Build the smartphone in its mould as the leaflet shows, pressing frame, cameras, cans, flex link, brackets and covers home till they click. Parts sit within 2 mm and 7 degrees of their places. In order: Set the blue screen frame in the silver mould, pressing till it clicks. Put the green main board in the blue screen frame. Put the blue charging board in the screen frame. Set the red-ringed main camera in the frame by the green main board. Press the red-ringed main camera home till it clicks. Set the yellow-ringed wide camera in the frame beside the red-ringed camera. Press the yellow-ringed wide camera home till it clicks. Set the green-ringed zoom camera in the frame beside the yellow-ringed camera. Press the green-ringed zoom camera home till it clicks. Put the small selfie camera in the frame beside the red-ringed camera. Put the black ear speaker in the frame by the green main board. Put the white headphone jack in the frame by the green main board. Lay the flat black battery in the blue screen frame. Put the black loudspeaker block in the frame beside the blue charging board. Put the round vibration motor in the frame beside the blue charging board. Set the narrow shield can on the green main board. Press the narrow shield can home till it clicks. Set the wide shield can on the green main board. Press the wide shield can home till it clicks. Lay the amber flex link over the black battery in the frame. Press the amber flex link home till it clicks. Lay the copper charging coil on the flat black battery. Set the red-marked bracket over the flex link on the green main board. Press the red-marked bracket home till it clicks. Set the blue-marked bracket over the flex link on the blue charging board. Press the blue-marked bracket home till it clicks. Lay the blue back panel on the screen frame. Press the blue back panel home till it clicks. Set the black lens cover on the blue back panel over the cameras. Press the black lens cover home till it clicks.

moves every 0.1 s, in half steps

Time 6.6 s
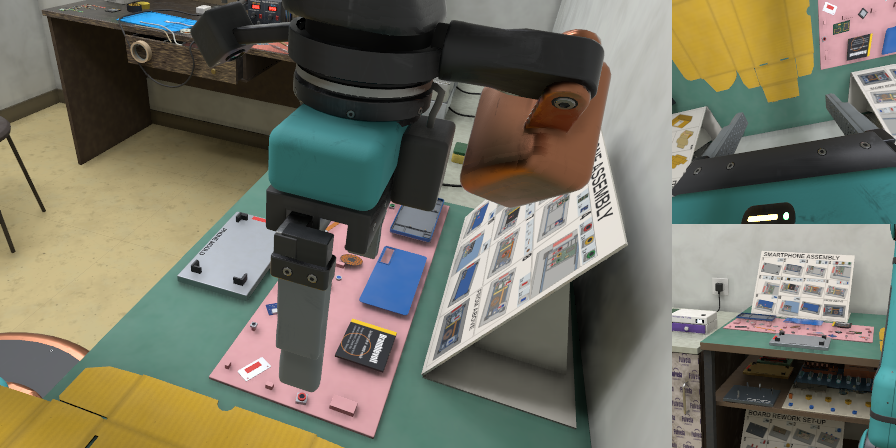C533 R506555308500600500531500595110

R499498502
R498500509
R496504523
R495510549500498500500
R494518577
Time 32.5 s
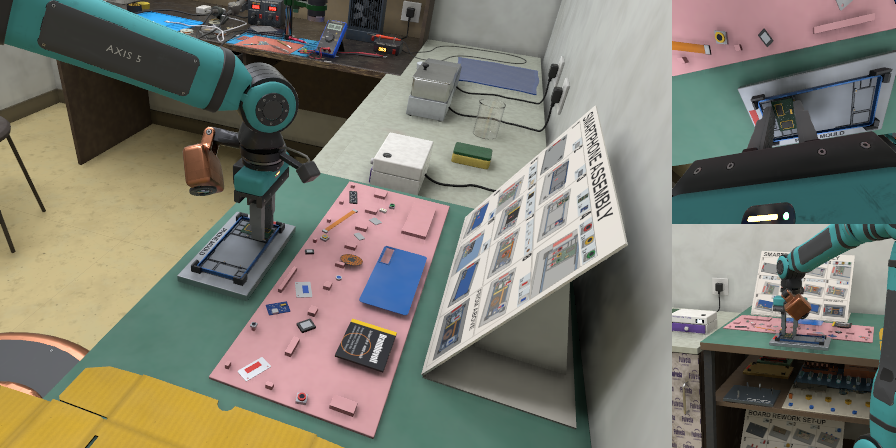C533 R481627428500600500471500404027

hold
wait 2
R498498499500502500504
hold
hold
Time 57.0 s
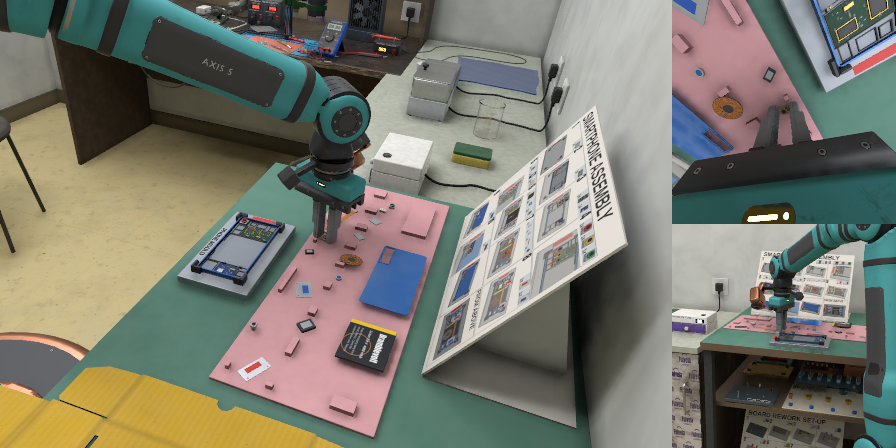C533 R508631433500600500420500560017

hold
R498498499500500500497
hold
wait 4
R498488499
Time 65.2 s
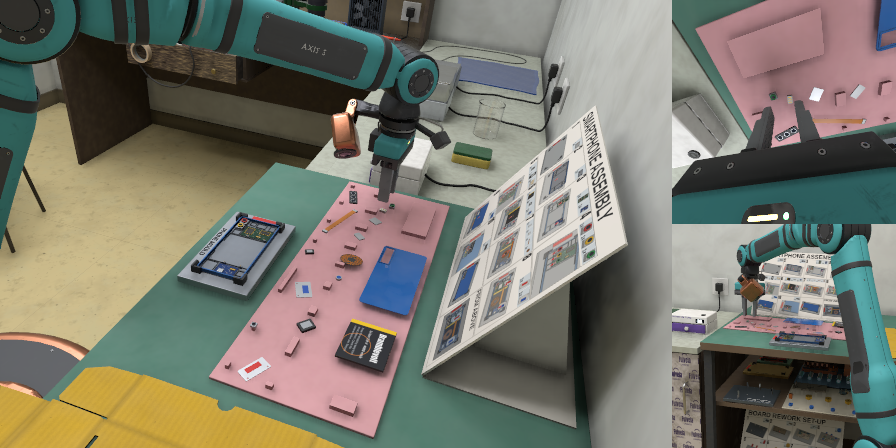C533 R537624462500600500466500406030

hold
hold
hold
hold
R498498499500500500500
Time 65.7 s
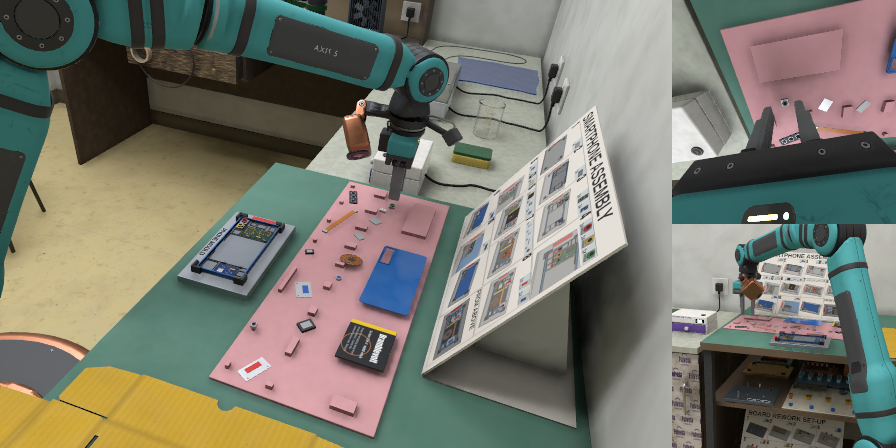C533 R541623464500600500474500404030

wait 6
R498496499
hold
hold
R497506497500500500486
R497516497
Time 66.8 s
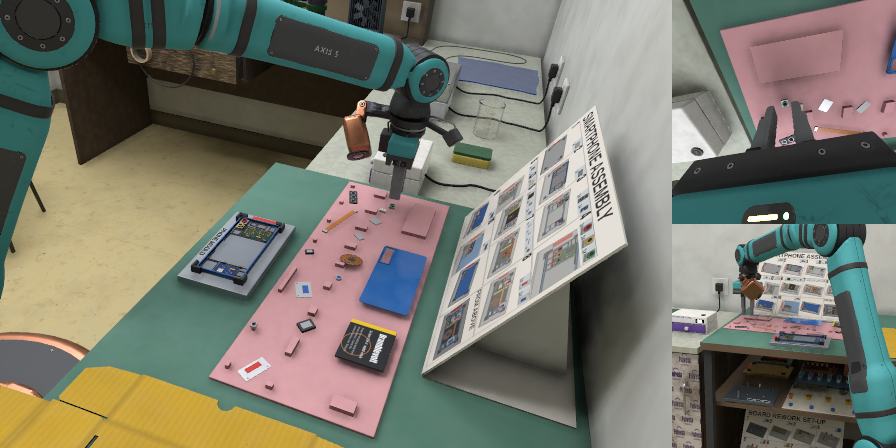C533 R541624463500600500474500404016

R497528497
R498534496
R498530499500502500500
R498522499
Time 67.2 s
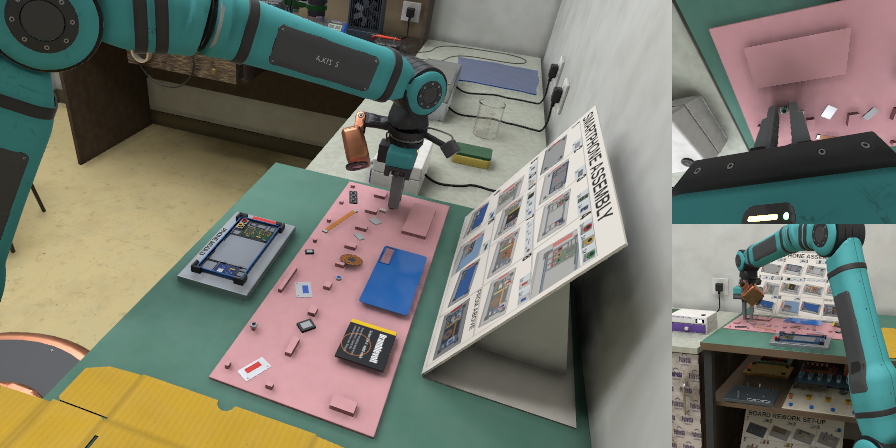C533 R541629463500600500473500404016

hold
hold
R497498497
hold
R498498499
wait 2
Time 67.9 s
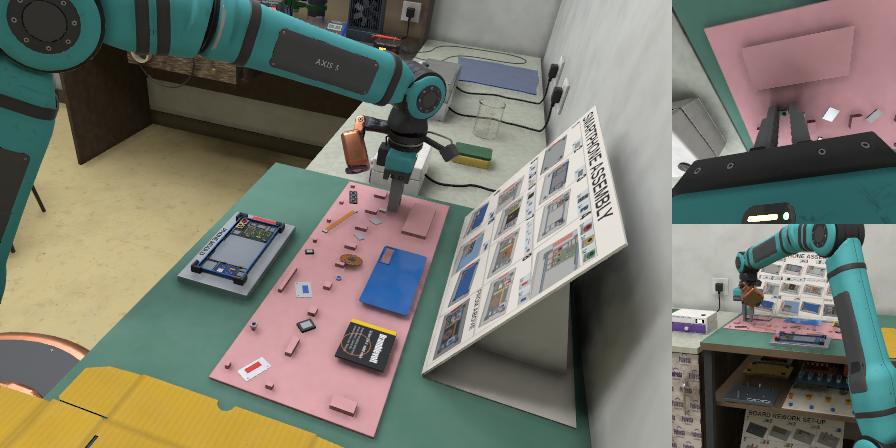C533 R541630463500600500473500404016

hold
R498496499500500500493
hold
hold
hold
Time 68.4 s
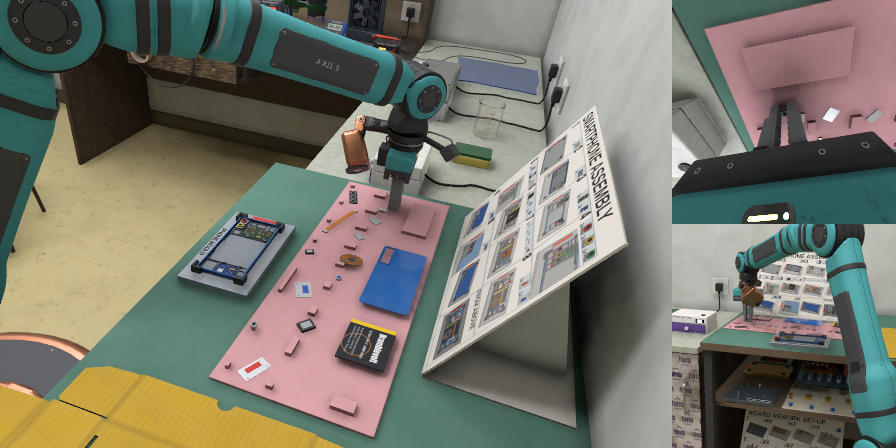C533 R541630463499600500473500404010

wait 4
R496488499
R494478498
R482464493501508498500
R465458483500520500500
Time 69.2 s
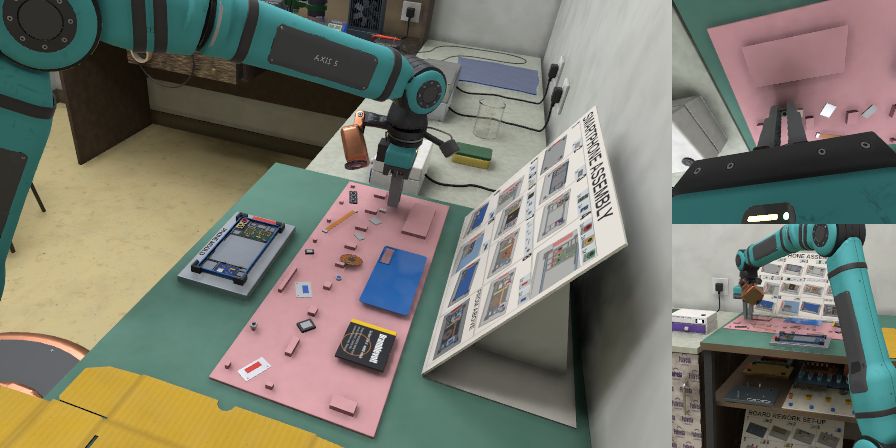C533 R540628463500600500471500404010

R434462467500542500500
R404470452500560500500
R378482440498576499500
R363488432498586499500
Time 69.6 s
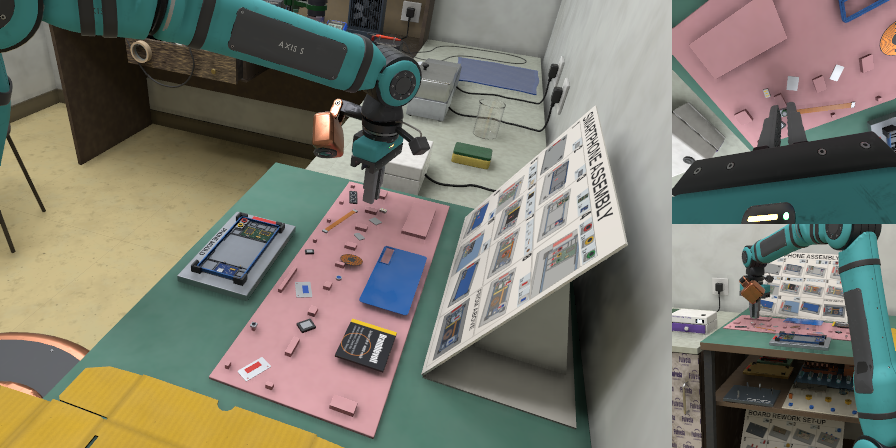C533 R526623456500600500443500418010

R354494430500592500500
R353496429500594500500
R351498427500594500500
R351498427500594500500
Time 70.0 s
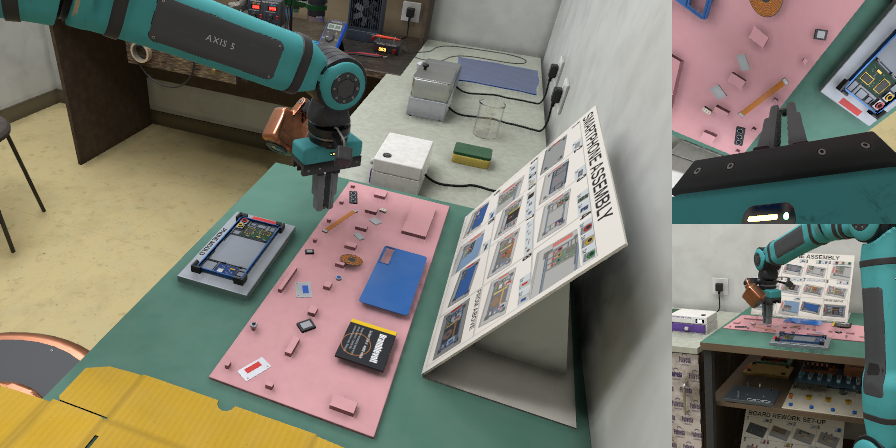C533 R503623444500600500410500456010

R351498427500594500500
R353498429502592501500
R362498431502588501500
R373500438502580501500
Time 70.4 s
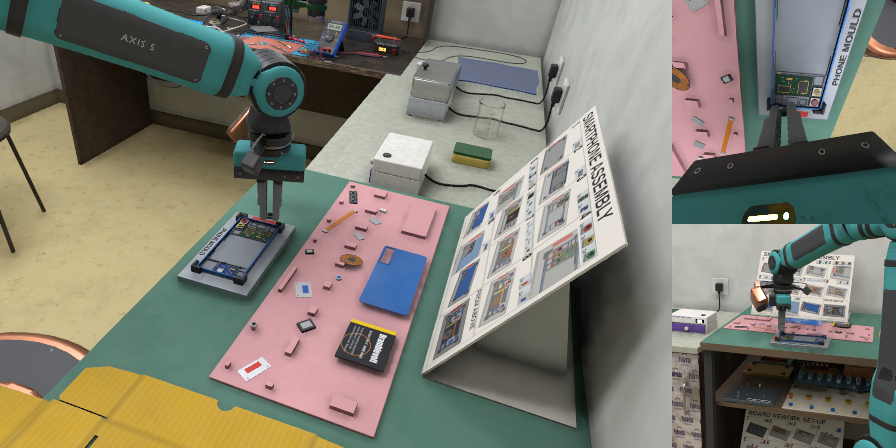C533 R481623433500600500400500504010

R401504452500562500500
R431504467499544502500
R460504482499524502500
hold
